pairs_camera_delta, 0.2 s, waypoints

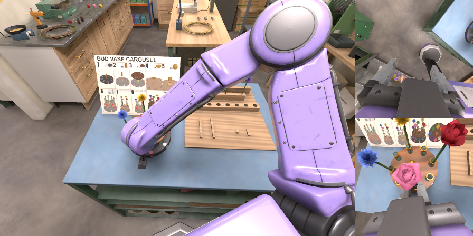R -119 58 589, -13 7 99, 98 -16 14, 19. L -542 88 178, 0 65 76, 92 -29 25, 94. Base. Head -23 50. Camera 635, 0 -65 -76

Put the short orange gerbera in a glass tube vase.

R: position x=+14 y=+16 z=-47 rotation rx=-0.5 ry=+0.3 rz=+0.4 | L: position x=+0 y=+0 z=-1 rotation rx=+0.1 ry=+0.0 rz=+0.0 | base forward=+0 left=+0 turn_left=+0.0
